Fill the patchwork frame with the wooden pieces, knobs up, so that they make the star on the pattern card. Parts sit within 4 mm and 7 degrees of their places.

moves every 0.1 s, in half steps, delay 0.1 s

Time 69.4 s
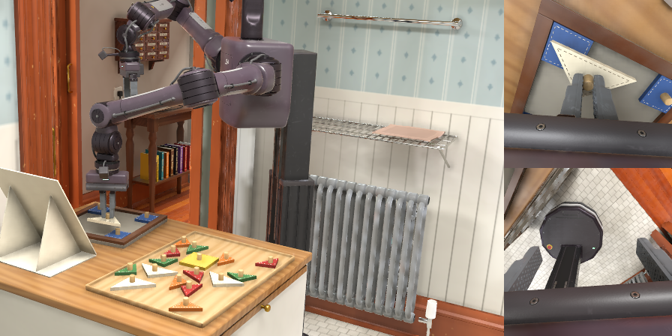C515 R401592799504600498464504593110e430513868 L402659691501600500400501499011e468560667

L455504507
L474504504500502502500
L486502501
L494500500
hold
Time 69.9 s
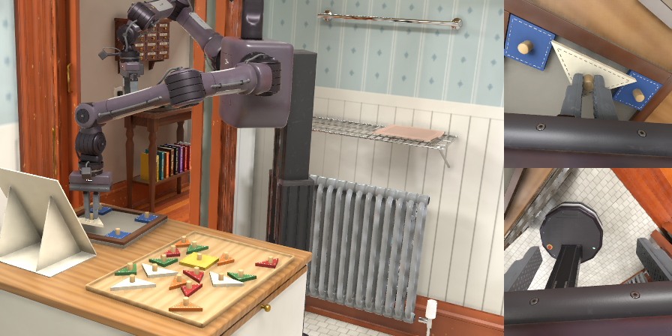C515 R401592799504600498464504593110e430513868 L392660691500600500400500500011e459562675

hold
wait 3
L504498500
hold
L504498500
hold
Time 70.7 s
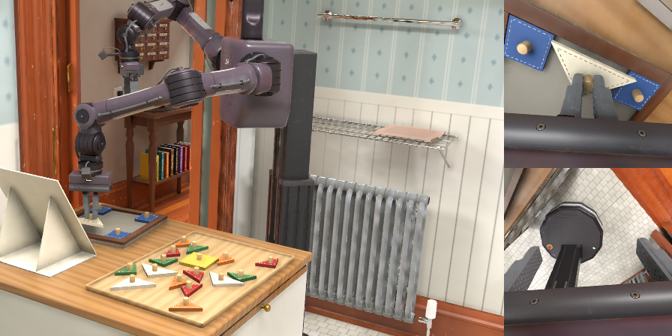C515 R401592799504600498464504593110e430513868 L392660691500600500400500500011e459562675

hold
L504510502
L504522502
L504526502
L504522502
L502516500
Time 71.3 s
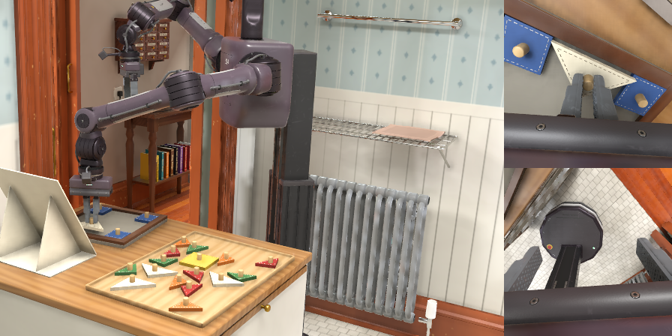C515 R401592799504600498464504593110e430513868 L393664692500600500400500500011e459564676

L502510500
L504508500
L504506498
L502504498
L502502500500498500513
